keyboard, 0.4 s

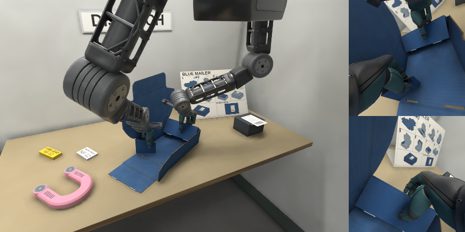R 55 516 943, -9 99 7, 57 -1 82, 51, tips 15 9 124, 24 75 125, 7 75 125, -10 40 66. L -111 528 801, -1 100 1, -10 1 -99, 0, tips 17 -41 124, 17 -52 125, 6 -45 63, -10 -43 56. Base. Camera 577, 0 43 90, 100 0 0

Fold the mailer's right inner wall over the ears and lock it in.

R> a13 r10 s18 k6 q1 j4 x29 thumb 0 5 -1
